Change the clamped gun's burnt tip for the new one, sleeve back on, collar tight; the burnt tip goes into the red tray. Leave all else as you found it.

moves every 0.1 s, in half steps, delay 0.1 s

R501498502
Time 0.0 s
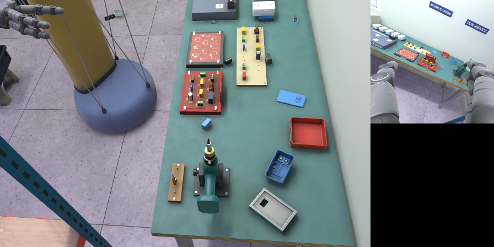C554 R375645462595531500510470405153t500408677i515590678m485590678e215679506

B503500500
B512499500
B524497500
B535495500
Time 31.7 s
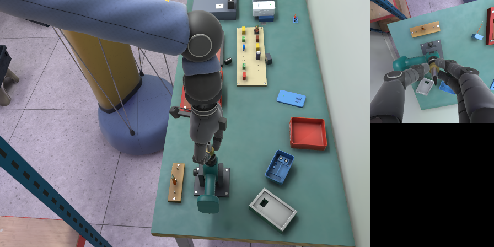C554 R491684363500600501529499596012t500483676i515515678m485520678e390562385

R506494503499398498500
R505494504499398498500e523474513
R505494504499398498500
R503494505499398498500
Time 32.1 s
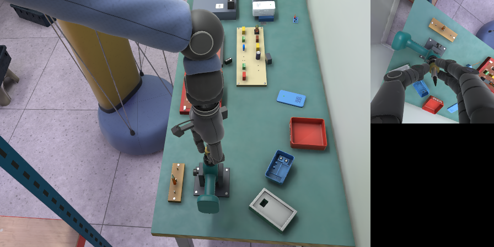C554 R492684363500600501455499589012t500483676i515515678m485520678e393555388

R504494507500400500500e524476515
R501494506500400500500e527470517
R502494508500400500500
R499494507500402500500
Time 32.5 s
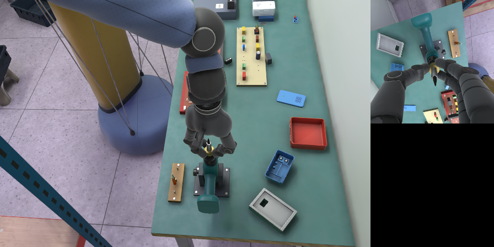C554 R492684363500600500409499542012t500483676i515515678m485520678e397548391

R498494508501402497500
R498494508502404499500
R497494506500404500500
R497496506500404500500
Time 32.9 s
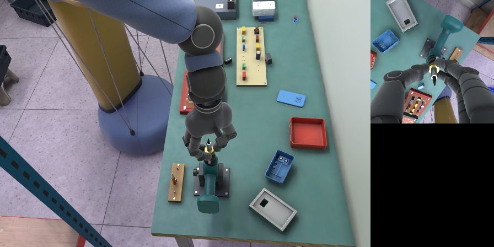C554 R493684364500600500408500462012t500483676i515515678m485519678e400542394

R494494506502404499500
R494494506502412499500e492524489
R494496506500426500500e484542479
R495496503500450500500e485540481
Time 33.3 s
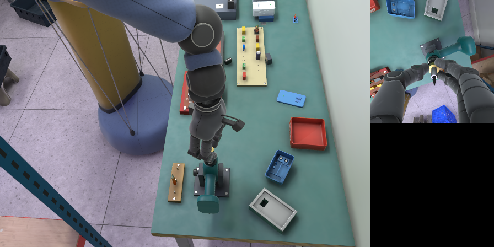C554 R493684365500600500448500415012t500483676i515515678m485519678e399543394

R496496502500478500500
hold
hold
hold
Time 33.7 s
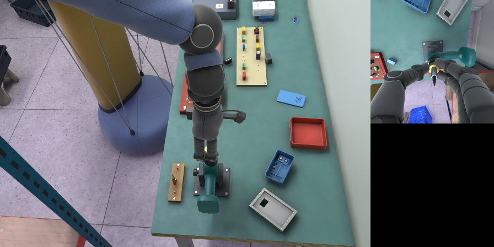C554 R492684365500600500477500403012t500483676i515515678m485519678e396547392

R499496503500500500500
hold
hold
hold
R499496503500500500500
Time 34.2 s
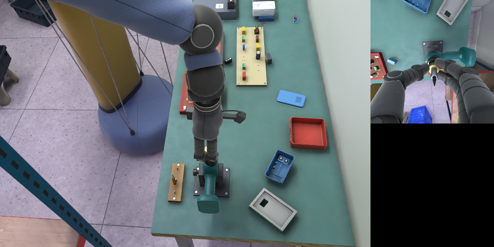C554 R492684365500600500477500403012t500483676i515515678m485519678e397547391

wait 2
Rt500513494i500491496m500491497
Rt500509496i500493497m500494498
R497496504500502500500t500503499i500498499m500498499e502516495
R495494503498504501500t500499500i500501500m500501500e498520492
R496496502498506501500t500498500i500502500m500502500
R496496502500512500500t500497500i500503500m500503500
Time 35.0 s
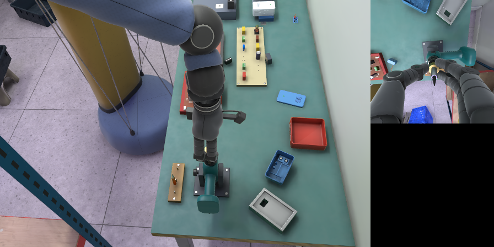C554 R492684365500600500476500403014t500482677i515516678m485520678e396549391

R499496503500528500500t500496500i500505500m500504500
R499496503500550500500t500492500i500510500m500505500
R501496502500574500500t500494500i500511500m500502500
R503498501498590501500t500497500i500506500m500501500
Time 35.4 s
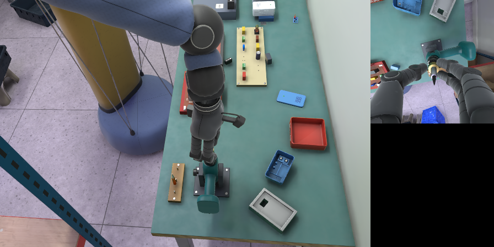C554 R492684365500600500455500411024t500476677i515521678m485524678e394551389

R503498501498598501500i500501500e502534490
R501498502500600500500
R500496500500598500500
R499496498498598501500e501528493
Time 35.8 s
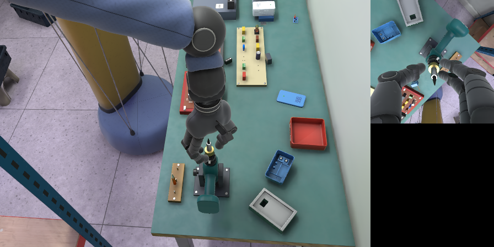C554 R493684365500600500408500462030t500473677i515526678m485525678e392558387

R500496500498600501500
R499496503500600500500
R498498501500598500500
R497498499500598500500e503528494
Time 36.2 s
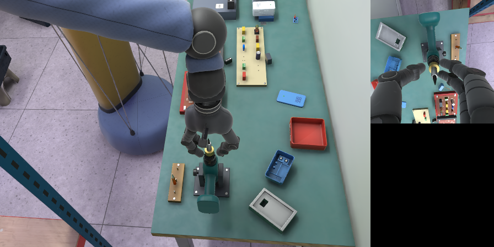C554 R493684364500600500403500526030t500473677i515526678m485525678e390564385

R496498500501598502500
R496496502498598501500
R497496504498600501500e500524496
R497496504500600500500
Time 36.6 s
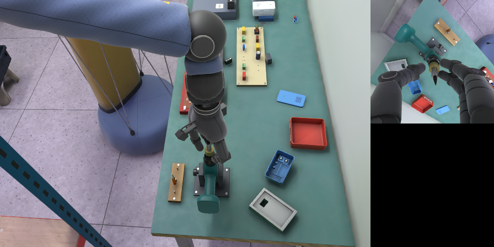C554 R492684363500600500454500589030t500473677i515526678m485525678e389569384

R495496503500598500500
R495498503500598500500
R497496504500596500500e501518497
R498498505499594503500
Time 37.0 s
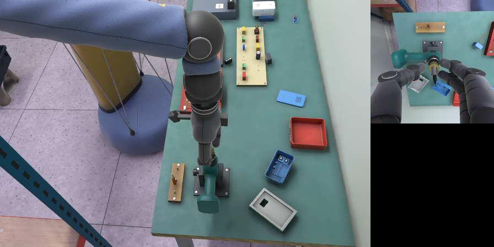C554 R491684363501600500518500598030t500473677i515526678m485525678e386574382

R499496507499594503500
R497496506500594500500
R497496506500594500500e494520497
R498496505500596500500
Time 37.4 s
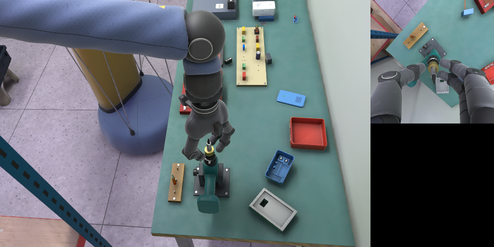C554 R491684364500600500583500555030t500473677i515526678m485525678e386577382

R501496506498596501500
R499498507498594501500e506518499
R501498506500594500500
R501496506500594500500
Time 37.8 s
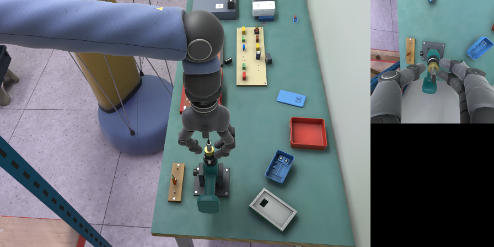C554 R491684364500600500599500487030t500473677i515526678m485525678e385580381

R500496504500594500500t500505500i500496500m500495500e502518499
R501496506500594500500
R503496505498594501500t500505500i500496500m500495500e507506501
R503498505498580501500t500505500i500496500m500495500e511484503
